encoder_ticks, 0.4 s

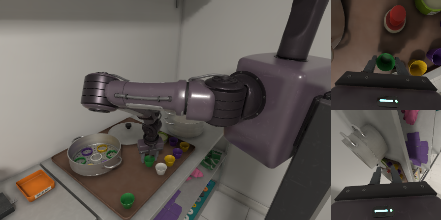R joints -49 33 36 125 -55 6 154, 359 -280 151, 62 58 -53, -71 12 -70, 28. L joints 88 50 -124 109 -49 -19 -50, 427 210 44, 17 -5 -99, -25 -97 0, 52. Torso joints 847. Base. Camera -195 572 676, 73 -51 -45, -55 -83 6
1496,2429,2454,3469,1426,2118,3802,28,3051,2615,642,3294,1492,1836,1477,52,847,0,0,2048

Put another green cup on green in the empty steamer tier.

1497,2429,2452,3467,1427,2117,3801,28,3164,2674,676,3350,1369,1901,1567,46,847,0,0,2048
